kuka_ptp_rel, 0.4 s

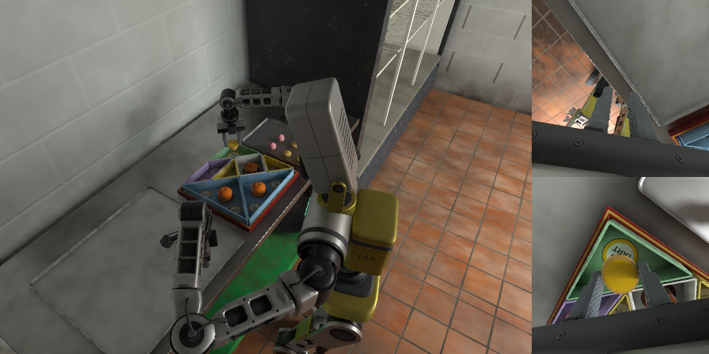R joints 107 57 -109 76 -80 87 -101, 502 -399 86, 0 0 -100, -88 -47 0, 46. L joints 95 48 -79 119 -80 101 97, 369 170 132, 0 0 -100, 43 -90 0, 22. Torso joints 417. Base. Camera 23 664 1031, 22 -68 -70, -96 -29 -1

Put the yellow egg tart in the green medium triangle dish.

R: PTP_REL {A1 -3.63, A2 -0.02, A3 -0.42, A4 0.26, A5 -0.98, A6 -3.92, A7 0.30}
R: GRIP(45.0)
L: PTP_REL {A1 -0.02, A2 0.03, A3 0.00, A4 -0.01, A5 -0.01, A6 -0.01, A7 -0.05}
